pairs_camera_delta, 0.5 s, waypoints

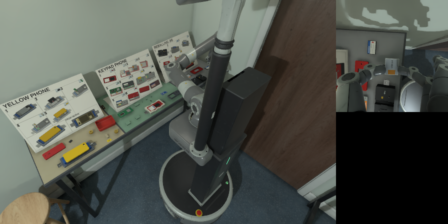R 385 -381 1463, 14 47 87, 70 58 -42, 27, tips 0 -27 158, 30 110 168, 0 24 160, -30 110 168. Base. Camera 859, 0 -70 -72

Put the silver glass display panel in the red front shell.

position x=-85 y=+30 z=-77 rotation rx=+13.1 ry=-1.8 rz=+0.4 grip=-15 thumb thumb_x=+0 thumb_y=+3 thumb_z=-1 index index_x=+0 index_y=-4 index_z=+3 middle middle_x=+0 middle_y=-5 middle_z=-2 ring ring_x=+0 ring_y=-4 ring_z=+3 | base forward=+0 left=+0 turn_left=+0.0
